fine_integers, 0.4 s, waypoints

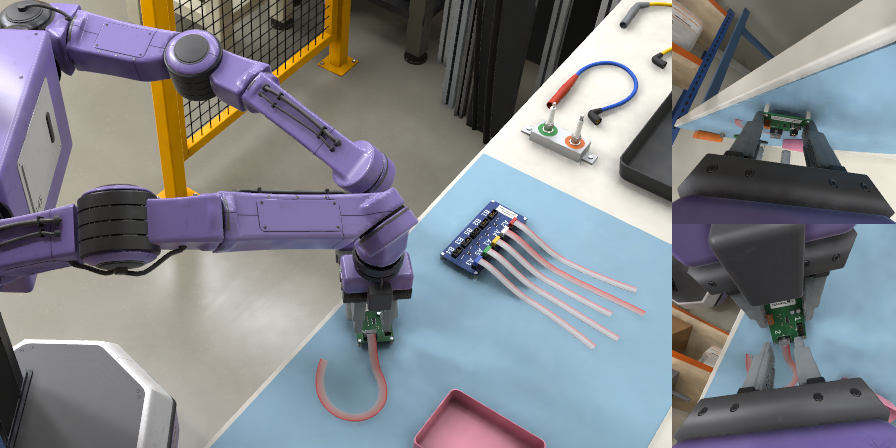R 632 -220 56, 0 0 -100, 99 12 0, 30. L 635 -175 21, 8 -70 -71, 99 12 0, 54. Camera 541 -1094 1195, 2 68 -73, 100 0 4
63221,-22024,5554,-20857,-23476,1,2974,63528,-17527,2068,16414,18427,-6804,5378

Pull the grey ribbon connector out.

63209,-22123,3590,-20857,-23479,-1,2593,63506,-17530,2051,16405,18447,-6806,4379
